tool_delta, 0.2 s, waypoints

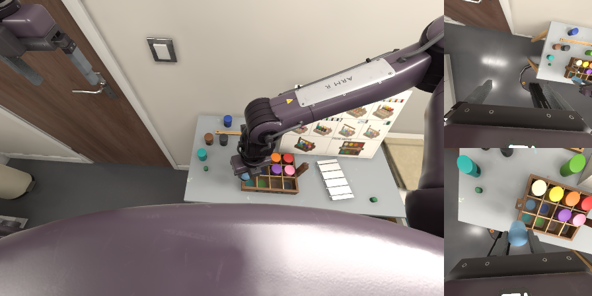R 84 573 207, -1 100 0, 96 0 28, 40. L -333 256 301, 0 100 0, 100 0 0, 110. Base. Head 0 62. Camera 728, 0 88 47, 100 0 0

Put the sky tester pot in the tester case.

R504522490500500482491 L500500500500500500500 B500500500 E505496
